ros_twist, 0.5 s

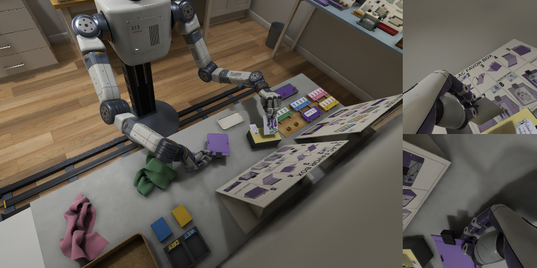R 696 -6 48, -1 98 -17, 28 -16 -94, 0, tips 15 38 124, 23 52 125, 6 52 124, -10 43 56, -22 42 51. L 708 311 126, 79 -31 -53, -50 19 -85, 0, tips 15 -40 124, 24 -51 125, 6 -52 125, -10 -41 57, -21 -41 52. Base. Camera 964 -326 802, -41 38 -83, 55 83 11

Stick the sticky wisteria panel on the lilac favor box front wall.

right_twist: {linear: {x: 0.000, y: 0.000, z: 0.000}, angular: {x: 0.00, y: 0.00, z: 0.00}}
right_gripper: {position: 0.000}
right_thumb: {thumb_x: 0.000, thumb_y: 0.000, thumb_z: 0.000}
right_index: {index_x: 0.000, index_y: 0.000, index_z: 0.000}
right_middle: {middle_x: 0.000, middle_y: 0.000, middle_z: 0.000}
right_ring: {ring_x: 0.000, ring_y: 0.000, ring_z: 0.000}
right_little: {little_x: 0.000, little_y: 0.000, little_z: 0.000}
left_twist: {linear: {x: -0.046, y: -0.203, z: 0.017}, angular: {x: 0.02, y: 0.03, z: -0.19}}
left_gripper: {position: 0.000}
left_thumb: {thumb_x: 0.000, thumb_y: 0.000, thumb_z: 0.000}
left_index: {index_x: 0.000, index_y: 0.000, index_z: 0.000}
left_middle: {middle_x: 0.000, middle_y: 0.000, middle_z: 0.000}
left_ring: {ring_x: 0.000, ring_y: -0.002, ring_z: -0.002}
left_little: {little_x: -0.001, little_y: -0.003, little_z: -0.002}
cmd_vel: {linear: {x: 0.000, y: 0.000}, angular: {z: 0.000}}
